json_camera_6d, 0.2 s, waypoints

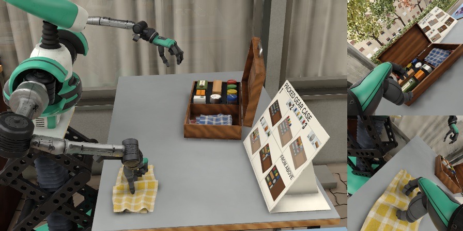R -138 232 1446, 4 88 47, -4 -47 88, 49, tips 15 11 124, 24 76 125, 6 75 125, -10 40 66, -21 39 59. L -2 -242 1952, 34 89 31, -87 17 47, 41, tips 15 -19 124, 24 -75 125, 6 -75 125, -10 -40 66, -21 -39 60. Base. Camera 1702, -3 -89 -46
{"right": {"position": [-0.138, 0.232, 1.446], "rotation": [-0.998, 0.053, -0.015, -0.038, -0.466, 0.884], "gripper": 0.049, "thumb": [0.015, 0.011, 0.124], "index": [0.024, 0.076, 0.125], "middle": [0.006, 0.075, 0.125], "ring": [-0.010, 0.040, 0.066], "little": [-0.021, 0.039, 0.059]}, "left": {"position": [-0.002, -0.242, 1.952], "rotation": [-0.365, 0.434, -0.824, -0.866, 0.167, 0.471], "gripper": 0.041, "thumb": [0.015, -0.019, 0.124], "index": [0.024, -0.075, 0.125], "middle": [0.006, -0.075, 0.125], "ring": [-0.010, -0.040, 0.066], "little": [-0.021, -0.039, 0.060]}, "base": [0.000, 0.000, 0.000]}

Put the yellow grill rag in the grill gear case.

{"right": {"position": [-0.138, 0.234, 1.447], "rotation": [-0.999, 0.052, -0.015, -0.038, -0.468, 0.883], "gripper": 0.040, "thumb": [0.015, 0.017, 0.124], "index": [0.024, 0.071, 0.125], "middle": [0.006, 0.071, 0.125], "ring": [-0.010, 0.040, 0.066], "little": [-0.021, 0.039, 0.059]}, "left": {"position": [-0.001, -0.242, 1.952], "rotation": [-0.365, 0.434, -0.824, -0.866, 0.167, 0.471], "gripper": 0.041, "thumb": [0.015, -0.019, 0.124], "index": [0.024, -0.074, 0.125], "middle": [0.006, -0.075, 0.125], "ring": [-0.010, -0.040, 0.066], "little": [-0.021, -0.039, 0.059]}, "base": [0.000, 0.000, 0.000]}
